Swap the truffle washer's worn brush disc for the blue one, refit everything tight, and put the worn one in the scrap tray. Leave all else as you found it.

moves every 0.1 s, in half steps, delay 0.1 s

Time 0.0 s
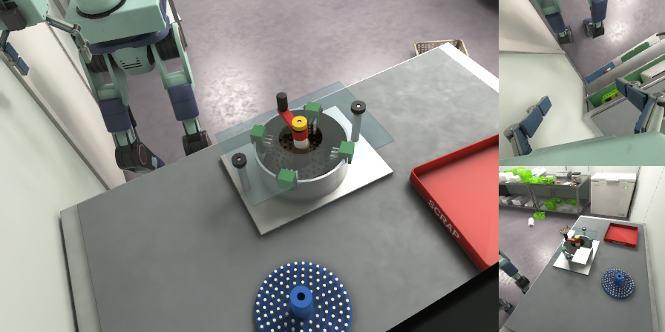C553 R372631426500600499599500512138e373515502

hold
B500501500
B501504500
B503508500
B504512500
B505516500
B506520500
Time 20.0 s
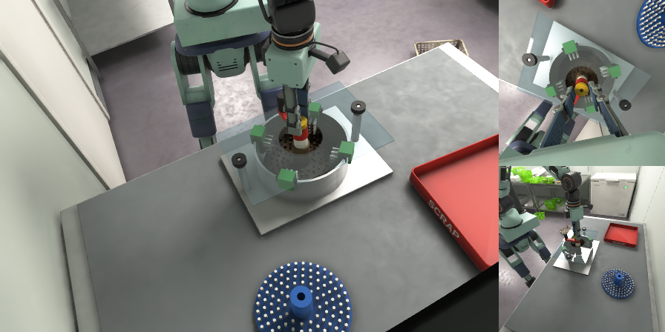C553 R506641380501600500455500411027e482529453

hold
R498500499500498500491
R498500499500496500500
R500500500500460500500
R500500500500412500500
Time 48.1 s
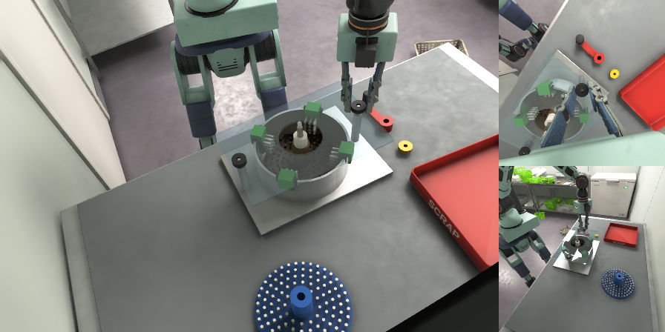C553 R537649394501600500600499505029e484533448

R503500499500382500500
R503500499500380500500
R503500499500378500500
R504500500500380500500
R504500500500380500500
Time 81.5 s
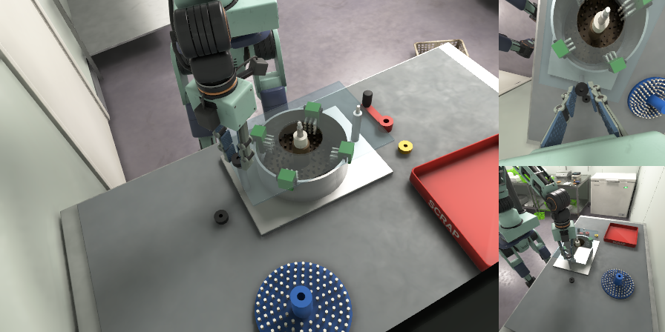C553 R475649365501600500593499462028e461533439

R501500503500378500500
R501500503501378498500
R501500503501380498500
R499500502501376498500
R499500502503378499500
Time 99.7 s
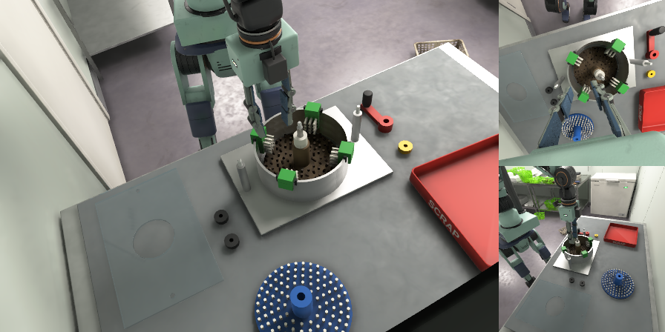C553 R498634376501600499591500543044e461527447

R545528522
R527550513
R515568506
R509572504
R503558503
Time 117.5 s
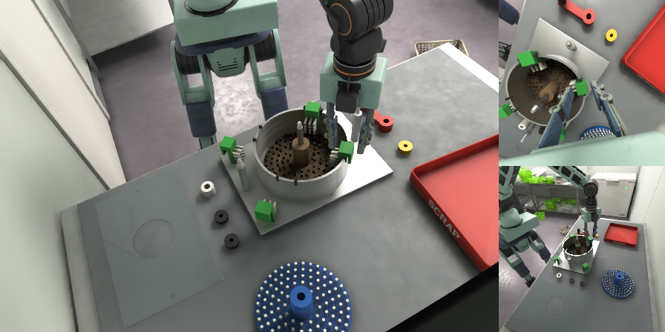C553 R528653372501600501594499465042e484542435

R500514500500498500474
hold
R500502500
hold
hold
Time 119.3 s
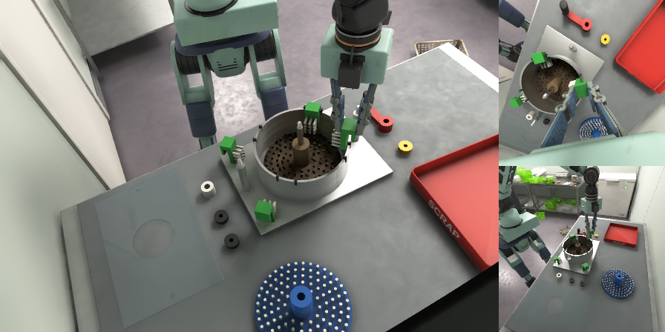C553 R530635372501600500594499466025e483537440

R557504503
R553534502
R540570501498502499500
R527594502
R518594503
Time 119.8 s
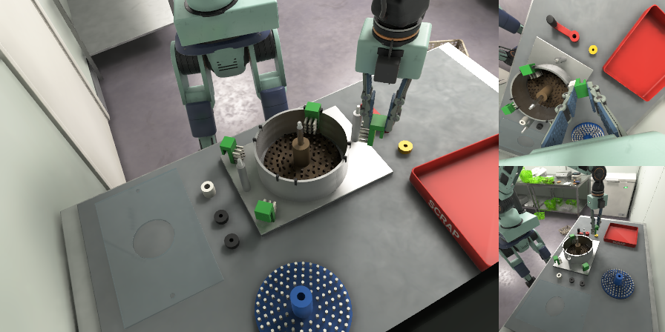C553 R543644373500600501594500465025e491545436

R514580501
R511558500
R504538500
R502522501
R499514502
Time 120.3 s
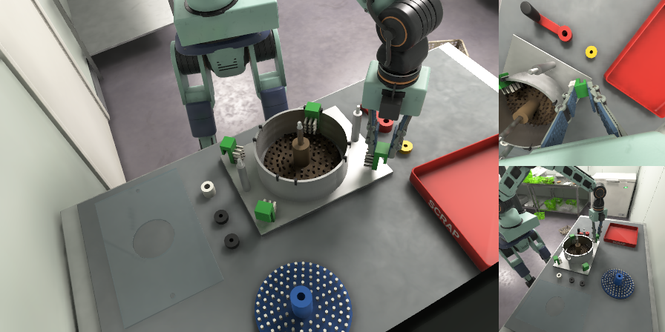C553 R546661373501600500594499465025e495551433

hold
R500502500
hold
hold
R500500500500498500517
hold
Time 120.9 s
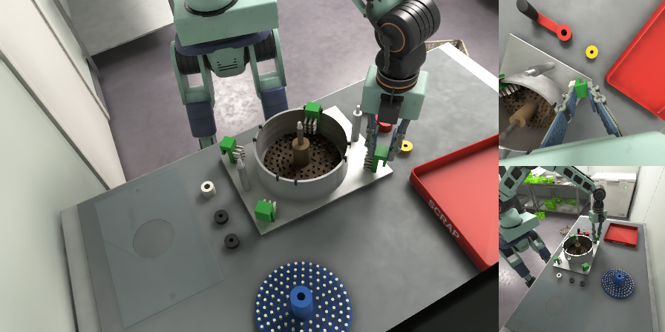C553 R546662373501600500594499466025e495551432

R500500500500500500500
hold
hold
hold
hold
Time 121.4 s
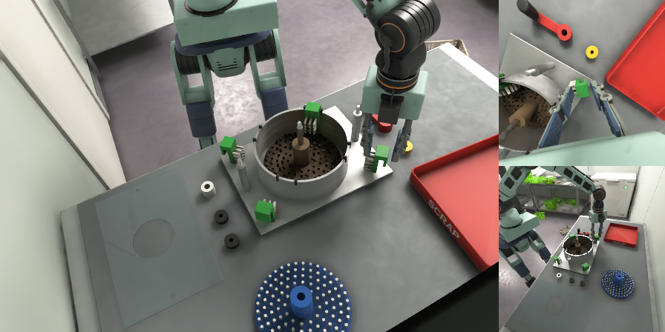C553 R546662373501600500594499466042e495551432

hold
R500480500
R499458502500498500500
R490442509500486500500
R477438519500470500500
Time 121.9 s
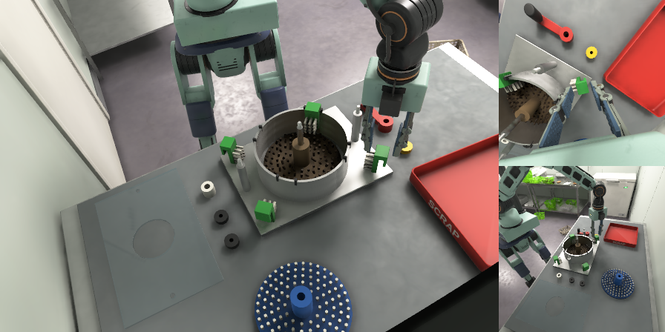C553 R545654374501600500595499470042e493547435

R458440535500444500500
R443446551500420500500e433440534
R439458556502414501500e430444535
R439472557502412501500
R435488560502406501500
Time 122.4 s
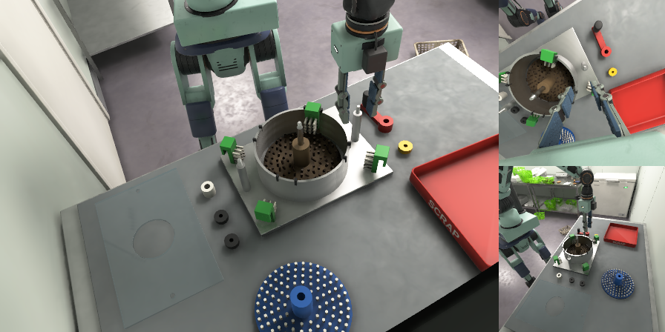C553 R531641386501600500593499537042e477532444

R427500566502398501500
R431512561500404500500
R443522551500420500500
R462538537501444503500
R479550522501468503500
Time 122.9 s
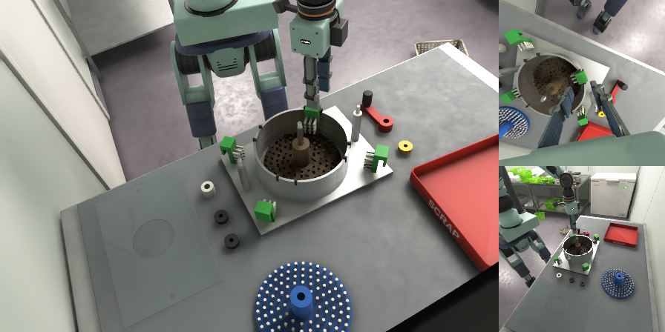C553 R515646401501600499540500592042e465524453

R493548508502486501500
R497538503
R500524500
R502516501500500500474
hold
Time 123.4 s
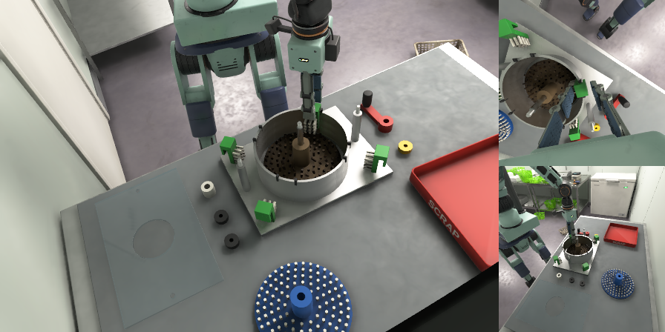C553 R514655402501600500534500594040e466527448

hold
hold
hold
hold
hold
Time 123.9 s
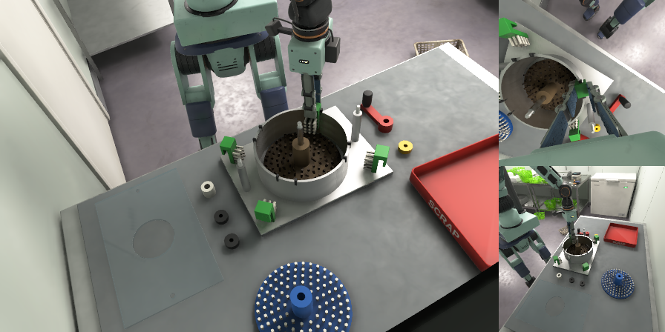C553 R514655402501600500534500594025e466527448

hold
R500480500
R500458500
R500442500
R500436500
R503432503
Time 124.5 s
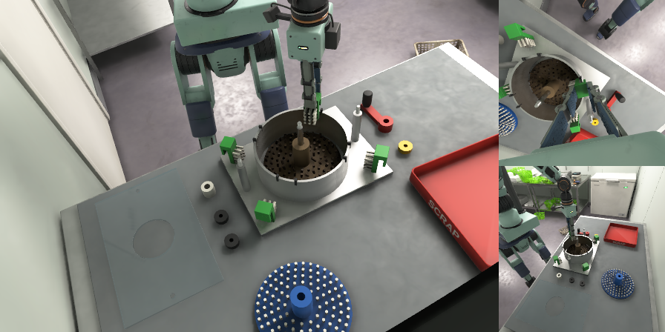C553 R514644402501600500534500594025e464523455

R509436510
R522450521
R534470535
R538502539
R537534538
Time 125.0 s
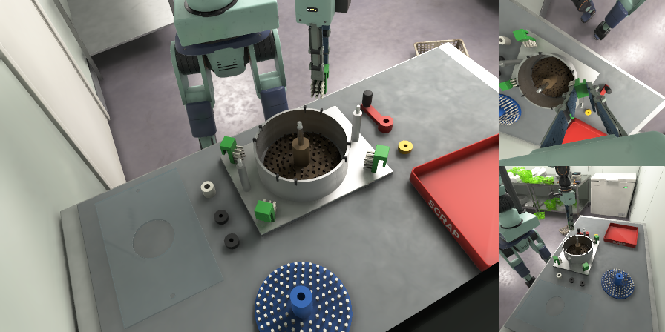C553 R520634409501600500534500594025e465521462

R528570528
R520592521
R513594516
R510578513
R506556507
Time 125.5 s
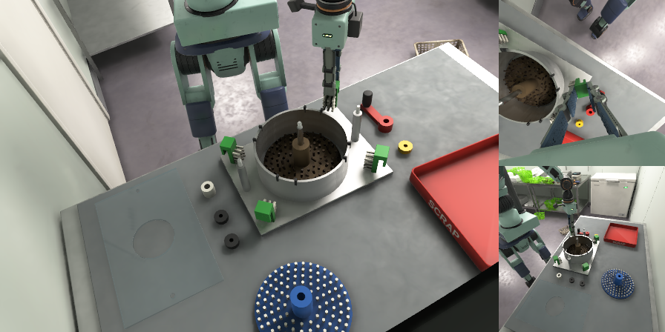C553 R526655414501600500534499594025e472526452

R503538503
R500522500
R500512500
R500506500
hold
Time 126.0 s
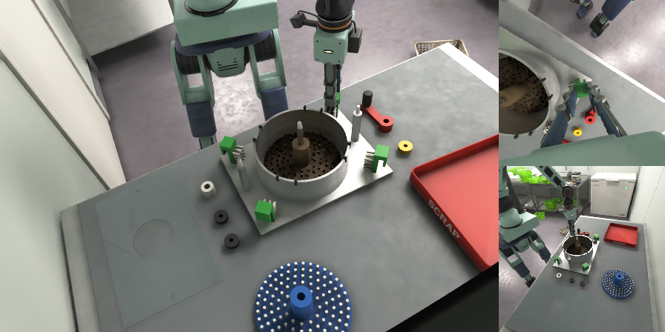C553 R526662415501600500534500594025e474529448

hold
R500500500500500500517
hold
hold
hold
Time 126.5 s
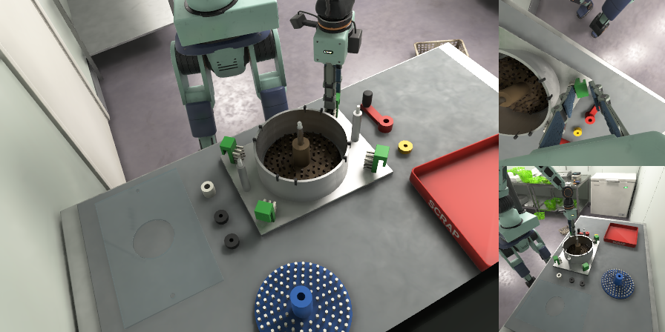C553 R526662415501600500534500594042e474529448

hold
hold
R500478500
R499456497500502500500
R491438486498510499503
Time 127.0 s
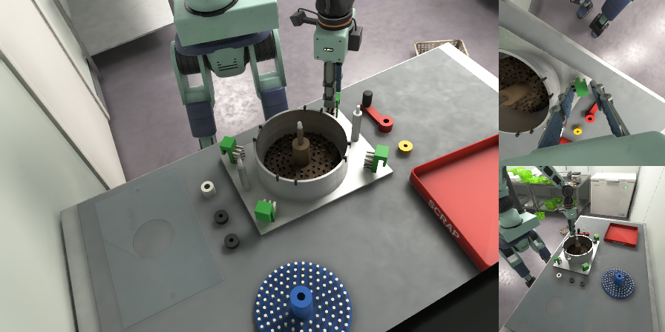C553 R526657415501600500534500594042e473527451

R482430469499520497507
R467430446498534495500
R456438427497544492510
R451442416495550491500
R452446414495552491500
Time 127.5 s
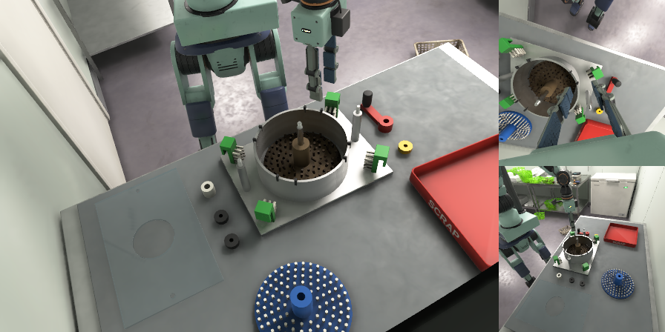C553 R517639399506600496563499578052e465522458

R452462419494550493500
R457484429493544495500
R470508450494532498500
R479528466494522498500
R488560476496514499500
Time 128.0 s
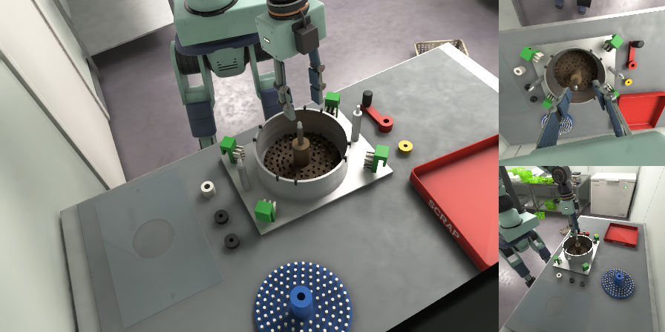C553 R507637383508599489586498551052e463523456

R491584484498510499500
R495590491497506501500
R497578497
R497558501
R500538500
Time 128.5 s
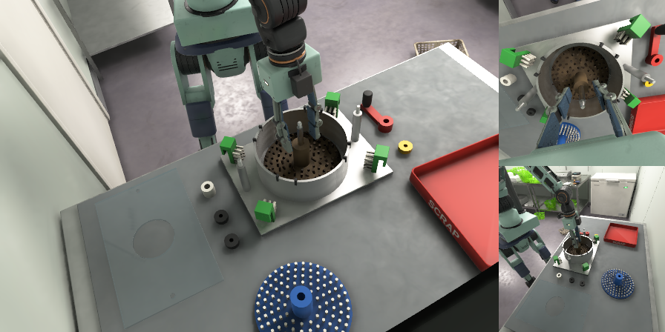C553 R506658380507599487589499546052e466529444

R500522500
R499514502500500500473
R499508502
hold
hold
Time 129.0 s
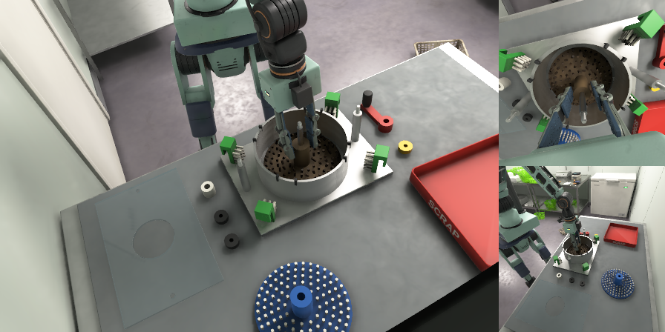C553 R505662380507599487589499546035e467531442

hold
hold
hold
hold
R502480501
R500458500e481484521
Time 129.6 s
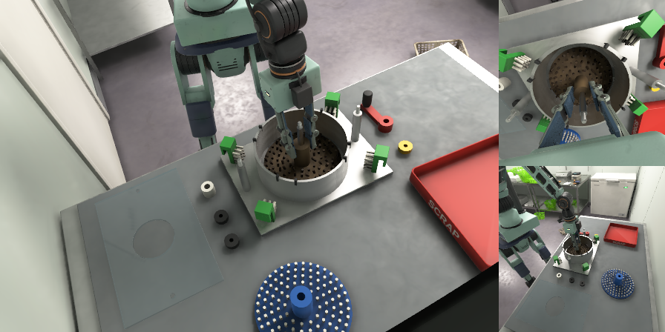C553 R506661380507599487589499546035e467530443

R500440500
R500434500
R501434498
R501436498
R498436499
